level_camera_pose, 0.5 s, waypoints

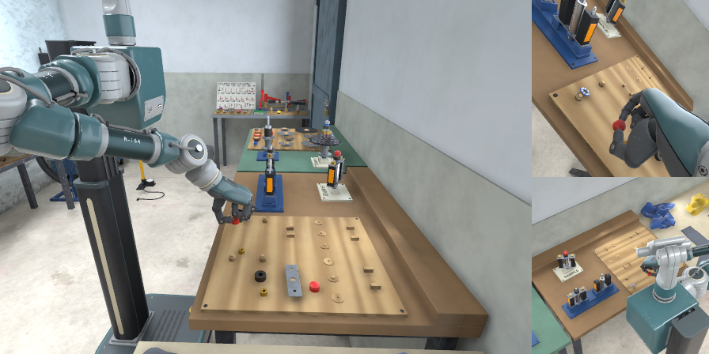R -72 392 645, 0 100 0, 95 0 31, 6, tips 18 31 106, 19 61 109, 7 45 63, -10 41 57, -21 41 52. Base. Camera 440, 0 38 92, 100 -1 0
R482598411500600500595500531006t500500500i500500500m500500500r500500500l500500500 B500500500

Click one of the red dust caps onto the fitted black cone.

R494580433500600500596500527000t501505497i501491496m500500499r499500500l500501499
